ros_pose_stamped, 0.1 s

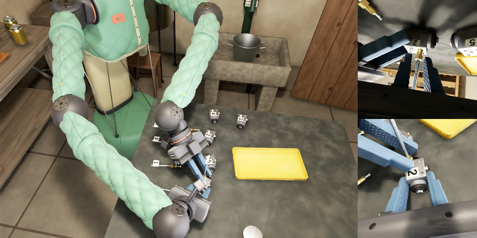R 988 -407 26, -21 81 -54, 97 25 0, 32. L 974 -380 59, 74 -4 -67, 6 100 0, 20. Camera 1232 -762 786, -47 50 -73, 72 69 0
right_pose: {position: {x: 0.9884, y: -0.4073, z: 0.0260}, orientation: {x: -0.540, y: -0.693, z: -0.293, w: 0.378}}
right_gripper: {position: 0.0317}
left_pose: {position: {x: 0.9745, y: -0.3797, z: 0.0594}, orientation: {x: 0.027, y: 0.913, z: -0.012, w: 0.408}}
left_gripper: {position: 0.0200}

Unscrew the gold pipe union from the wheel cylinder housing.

right_pose: {position: {x: 0.9887, y: -0.4065, z: 0.0250}, orientation: {x: -0.541, y: -0.694, z: -0.293, w: 0.376}}
right_gripper: {position: 0.0009}
left_pose: {position: {x: 0.9749, y: -0.3783, z: 0.0587}, orientation: {x: 0.183, y: 0.895, z: -0.081, w: 0.400}}
